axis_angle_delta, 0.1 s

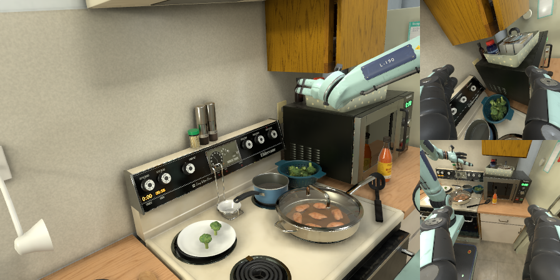R 459 -92 459, -7 94 -35, 100 7 -1, 152, tips 0 -92 177, 15 90 178, -15 90 178. L 164 641 442, 75 63 -21, 57 -77 -28, 151, tips 0 88 177, 15 -86 178, -15 -86 178. Camera -840 7 688, 57 76 -33, 77 -62 -10

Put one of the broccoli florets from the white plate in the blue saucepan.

right position: 0.0 0.0 0.0
left position: -2.5 0.6 -1.9; rotation: -0.42 -0.18 0.89 7.9; gripper: 13.4; thumb: 0.0 -1.0 0.0; index: 0.0 1.0 0.0; middle: 0.0 1.0 0.0
